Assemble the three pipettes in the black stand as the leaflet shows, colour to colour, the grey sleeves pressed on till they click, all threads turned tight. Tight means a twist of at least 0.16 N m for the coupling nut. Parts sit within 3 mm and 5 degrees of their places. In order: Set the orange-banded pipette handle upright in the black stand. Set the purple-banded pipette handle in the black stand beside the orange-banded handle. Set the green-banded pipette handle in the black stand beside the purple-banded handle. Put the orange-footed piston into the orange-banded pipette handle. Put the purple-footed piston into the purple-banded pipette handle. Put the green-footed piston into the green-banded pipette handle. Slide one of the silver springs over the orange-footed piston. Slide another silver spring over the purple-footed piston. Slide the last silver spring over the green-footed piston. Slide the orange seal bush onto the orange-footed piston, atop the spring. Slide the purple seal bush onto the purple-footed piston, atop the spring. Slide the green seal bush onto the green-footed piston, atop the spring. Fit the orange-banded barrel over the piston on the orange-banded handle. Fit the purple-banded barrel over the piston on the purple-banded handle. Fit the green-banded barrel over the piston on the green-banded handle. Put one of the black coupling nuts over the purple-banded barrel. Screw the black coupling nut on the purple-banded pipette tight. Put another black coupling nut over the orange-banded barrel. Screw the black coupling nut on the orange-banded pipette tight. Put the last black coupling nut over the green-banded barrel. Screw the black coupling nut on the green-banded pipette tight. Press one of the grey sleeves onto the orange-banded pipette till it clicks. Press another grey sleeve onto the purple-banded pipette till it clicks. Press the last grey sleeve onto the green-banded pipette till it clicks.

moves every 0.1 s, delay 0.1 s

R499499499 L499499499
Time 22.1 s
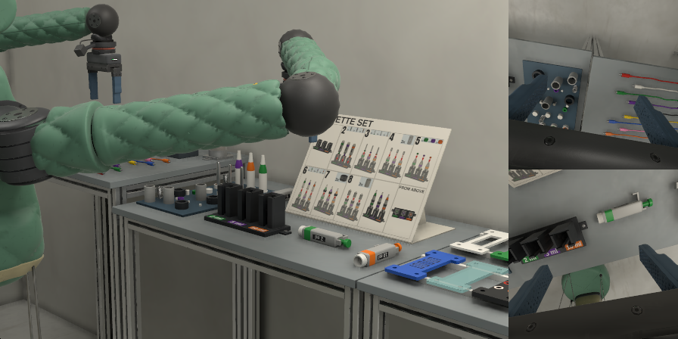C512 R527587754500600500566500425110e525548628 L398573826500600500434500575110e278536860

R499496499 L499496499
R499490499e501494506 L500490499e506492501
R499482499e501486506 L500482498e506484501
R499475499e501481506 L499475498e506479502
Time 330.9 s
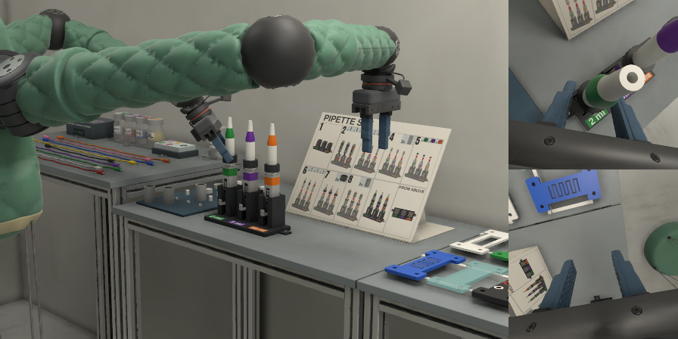C512 R567582694500600501430500429046e510521580 L486607795557582501501500400045e353527862

L499498501501452500500
L498499500501447500500
L497498501501448500500
L496499501500457500500e545507476
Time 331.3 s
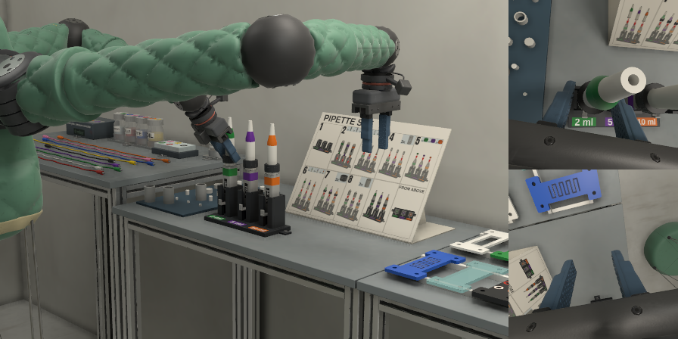C512 R567583694500600500430500429046e510521580 L486607796540582541572500431045e374532854

L496499501500468500487
L497498501500483500500
L497498501
hold
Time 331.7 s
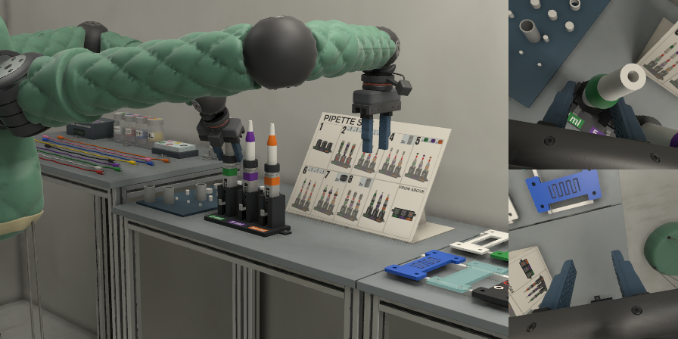C512 R567582694500600500430500429046e510521580 L485607797521582553593500464037e382533850

hold
L499498499501509501494
L500498499501520501500
L500498500500535500500
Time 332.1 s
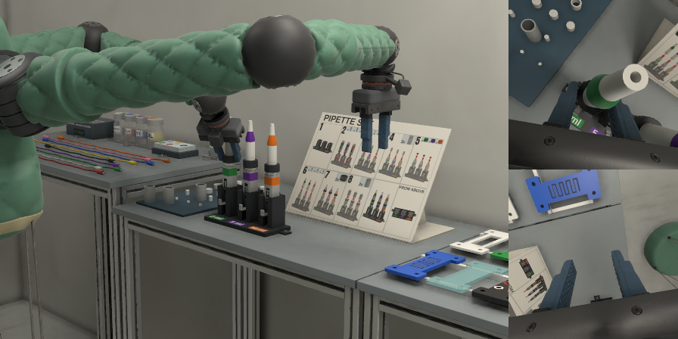C512 R567582694500600500430500429046e510521580 L486607796525582552590500456037e379532851

L499499500499546500500e461498520
L498499499500551500500
L499498498500553500500
L499498498500549500500
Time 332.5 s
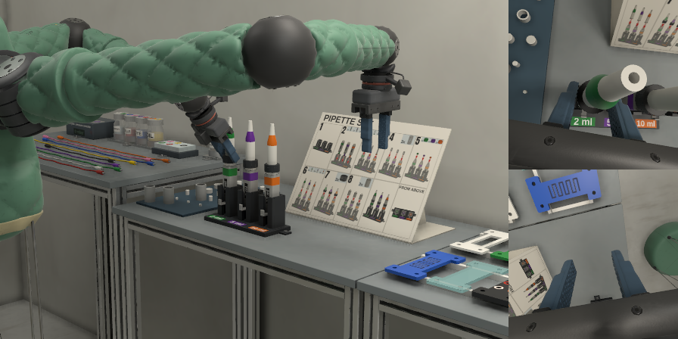C512 R567582694500600500430500429046e510521580 L486608796552582526545500411037e360531860

L499498498501546500500e474489508
L499498499501540500500e488472500
L499498499500534500500
L499498500500525500510e500490498
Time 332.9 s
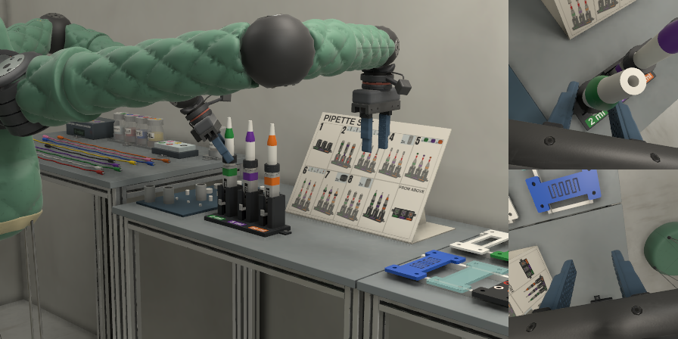C512 R567582694500600500430500429046e510521580 L486608795557582494490500401037e352525862

L498498501500513499507
L498498501
L498498500501501499500
L499499499501498500500
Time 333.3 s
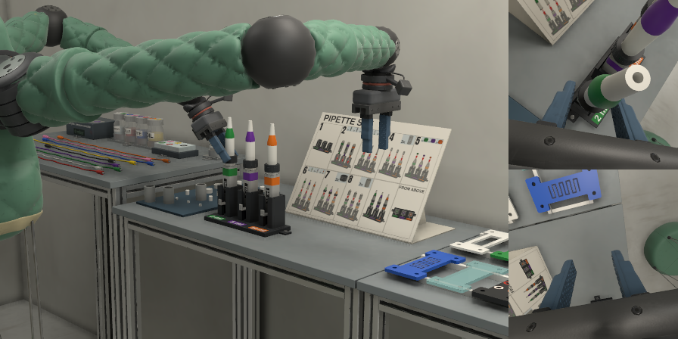C512 R567582694500600500430500429046e510521580 L486607795554582481467500406044e349522862

L499499500500488500500
L499499500500478500500e513507497
L498499501500469500500e514530500
L498499502500462500500e521536498
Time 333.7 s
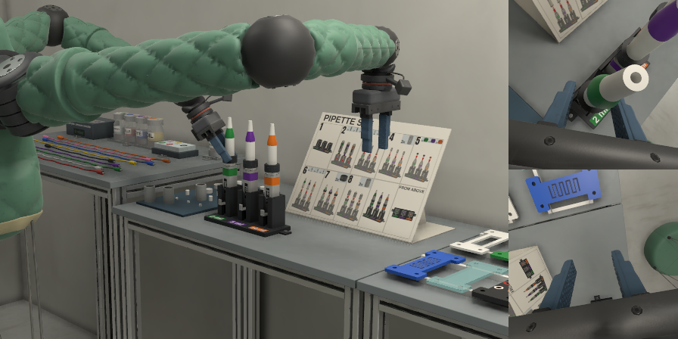C512 R567582694500600500430500429046e510521580 L486607795557582490482500402044e351522862

L498500503500457500500
L499498502500453500500
L498498501500449500500
L497498500501446500500
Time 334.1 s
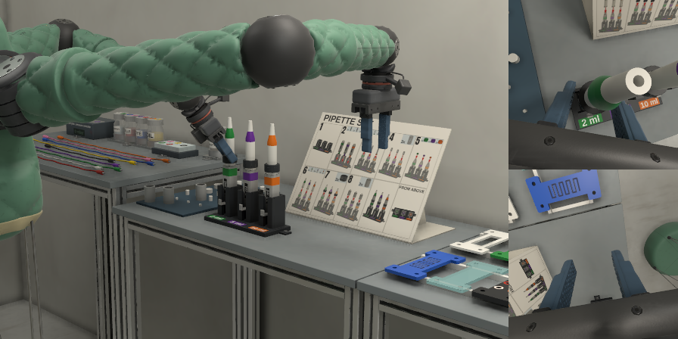C512 R567582694500600500430500429046e510521580 L486608796552582523541500409044e361532860

L497498500501452500500
L497499500501463500500
L497499501501476500500e527506485
L497498501500488500500
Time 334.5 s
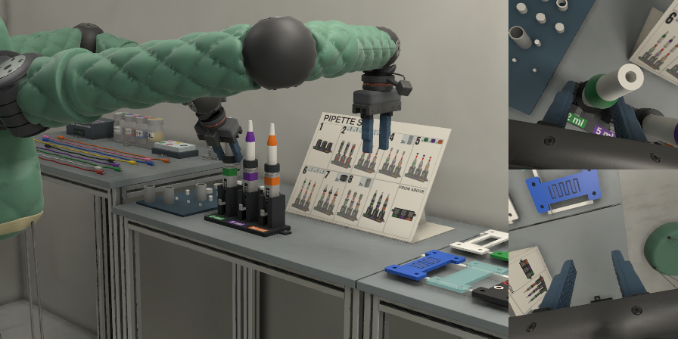C512 R567583694500600500430500429046e510521580 L486608796526582551589500454044e379535852

hold
L498499500500500500500
hold
L499499499500500500487
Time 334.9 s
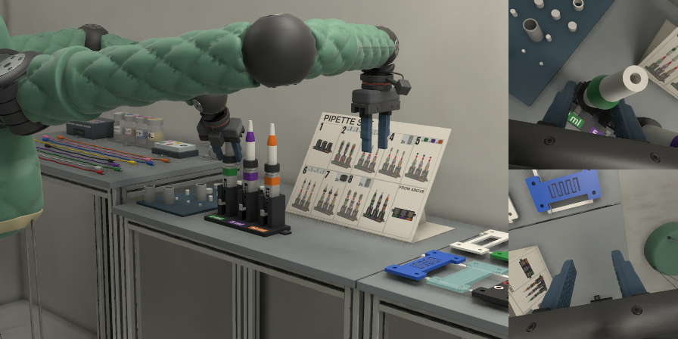C512 R567582694500600500430500429046e510521580 L485607797521582554593500464044e382535850

L499499500500500500500
hold
hold
L498499500500505500500
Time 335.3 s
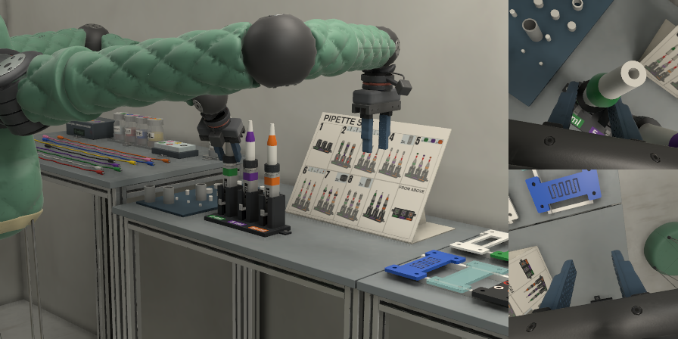C512 R567582694500600500430500429046e510521580 L485607796521582554593500464037e382534850

L499499500500514500500
L499499500500527500500
L500499500500541500500e466496518
L500499500500550500500
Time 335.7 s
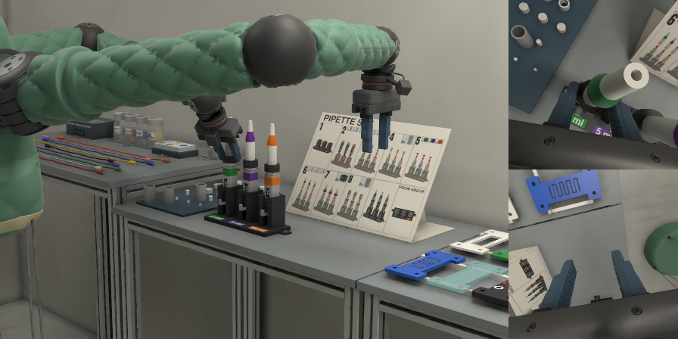C512 R567582694500600500430500429046e510521580 L486607796531582548584500446037e377534853

L499499499500552500500
L499499499500550500500
L499499498501547500500e468495512
L499499498501544500500e481478504
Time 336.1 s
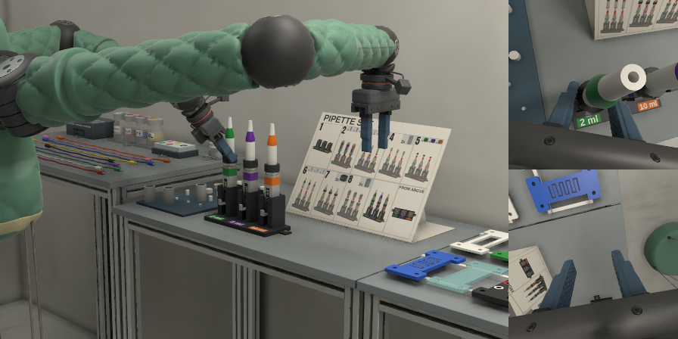C512 R567582694500600500430500429046e510521580 L486607796555582515527500404037e358532861

L499499499501538500500e491471499
L499499500500530500510
L499499500500519499507
hold
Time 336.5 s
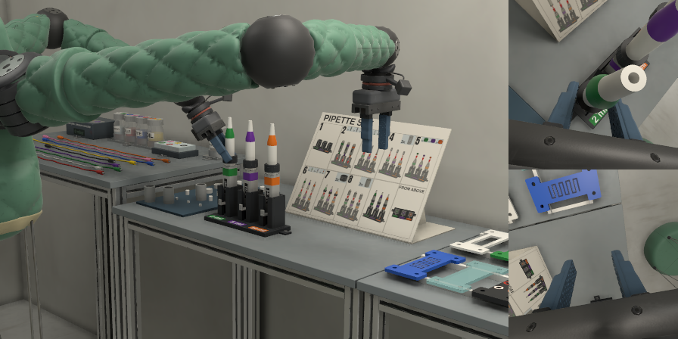C512 R567583694500600500430500429046e510521580 L486607795555582485474500403037e350524862

hold
L498498500
L498498500501493500500
L498498500500483500500
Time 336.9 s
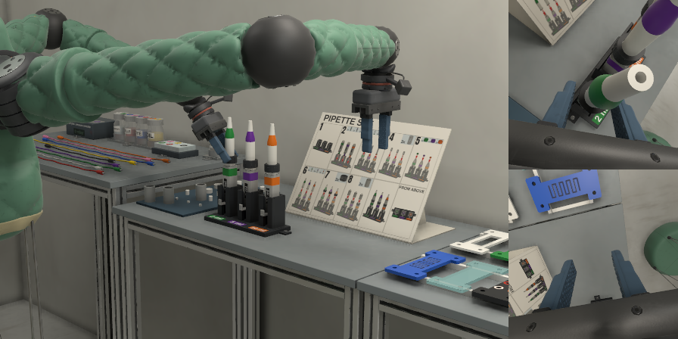C512 R567582694500600500430500429046e510521580 L486608795555582481467500406044e349524863

L498499500500473500500e516508496
L499499501500466500500
L499499501500462500500
L499498502500456500500
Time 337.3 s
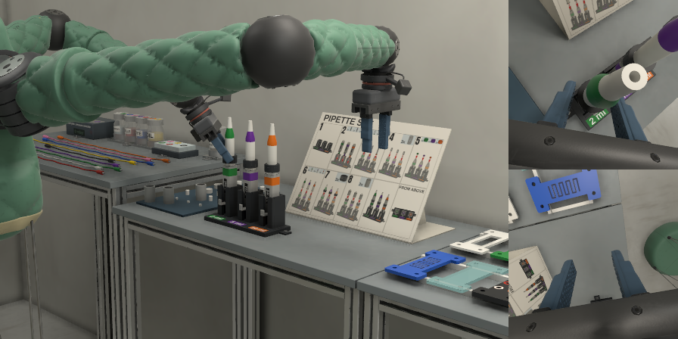C512 R567582694500600500430500429046e510521580 L486608795557582501501500400044e353525862

L498499502500451500500
L498499501500448500500
L497498501501447500500
L496499501501455500500
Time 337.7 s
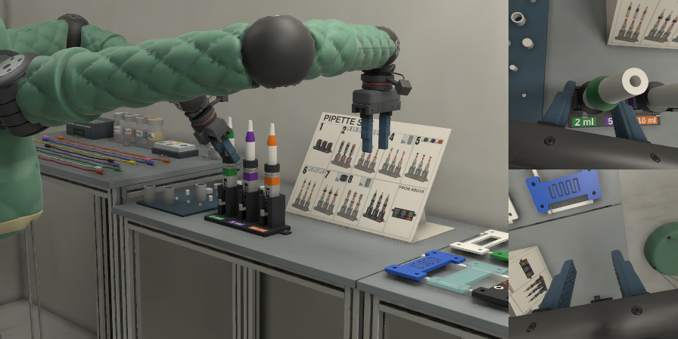C512 R567582694500600500430500429046e510521580 L486608796544582536563499423044e369528856

L496499500501467500487e534505481
L496499501500481500500
L497497501500492500500
hold
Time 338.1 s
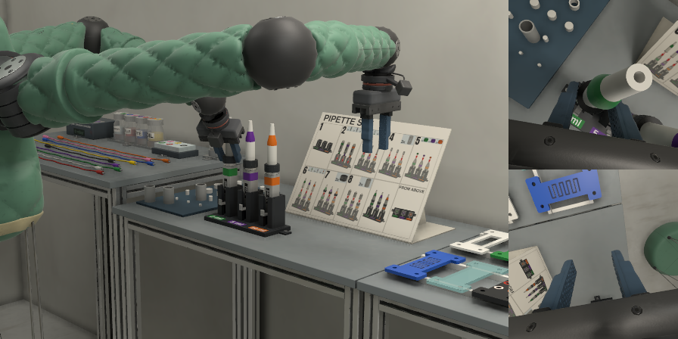C512 R567583694500600500430500429046e510521580 L485608796522582554593500462037e382529849

L499498500500501500500
L499499500500508500494
L500499499500518500500
L500498500500533500500
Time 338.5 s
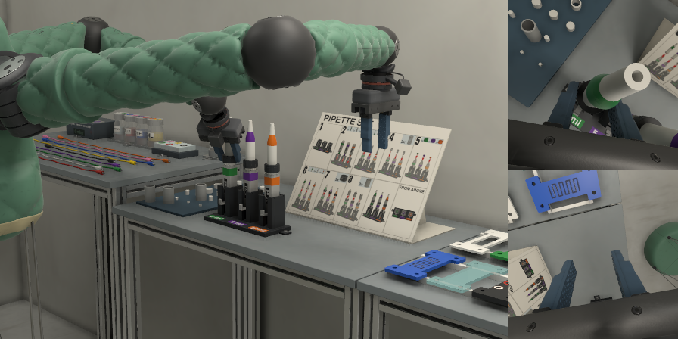C512 R567582694500600500430500429046e510521580 L485608796525582552590500457037e380529851

L499498499500546500500
L499498499499552500500e454499523
L498499499500551500500
L499499498501549500500
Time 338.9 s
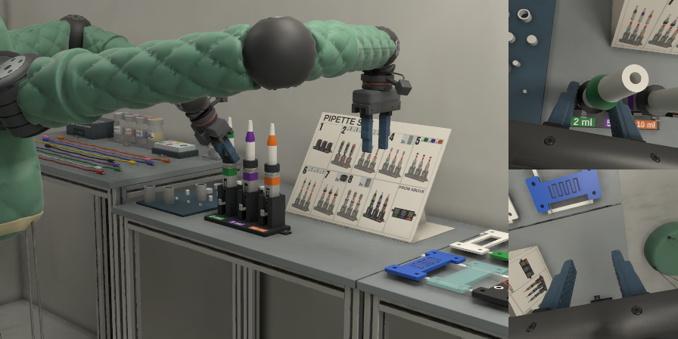C512 R567582694500600500430500429046e510521580 L486608796549582531554500416037e366528858

L499499498501547500500e474492508
L499498498501542501500e487473500
L499498499500534500500e495474497
L499498500500525500510
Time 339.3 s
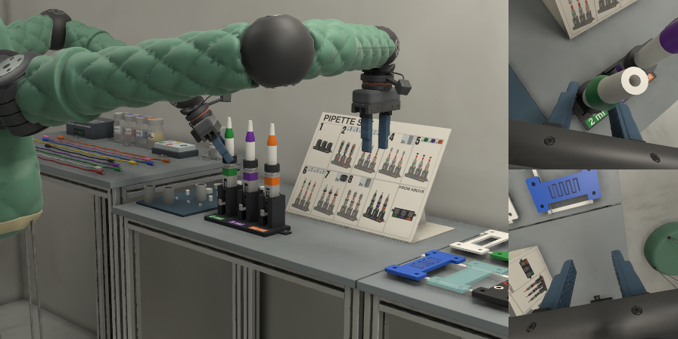C512 R567582694500600500430500429046e510521580 L486608795556582491484500401037e352520861

L498498500500514499507
hold
hold
L499498500500497500500
